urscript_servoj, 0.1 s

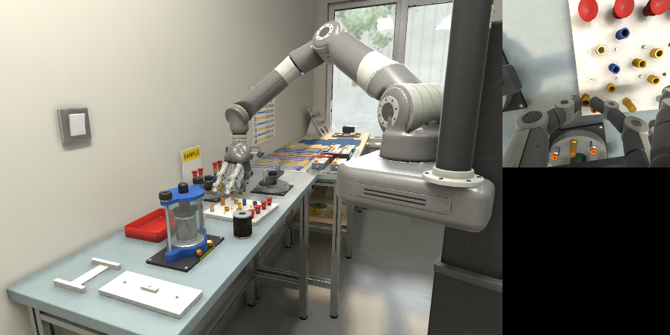R joints 33 55 42 89 -58 61 -91, 667 -46 914, 0 3 -100, -13 99 3, 10, tips 0 -18 176, 30 117 164, 0 15 178, -30 114 166. Torso joints 827. Base. Camera -173 772 1257, 67 -71 -22, -73 -69 -3
servoj([0.5783, 0.9681, 0.7263, 1.5589, -1.0129, 1.0602, -1.5953])
rq_move(238)
set_thumb([0.000, -0.018, 0.176])
set_index([0.030, 0.117, 0.164])
set_middle([0.000, 0.015, 0.178])
set_ring([-0.030, 0.114, 0.166])
set_torso([0.827])
set_base([0.000, 0.000, 0.0000])

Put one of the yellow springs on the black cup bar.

servoj([0.6290, 0.9046, 0.7416, 1.5666, -0.9763, 1.1069, -1.5721])
rq_move(255)
set_thumb([0.000, -0.015, 0.175])
set_middle([0.000, 0.010, 0.176])
set_ring([-0.030, 0.113, 0.166])
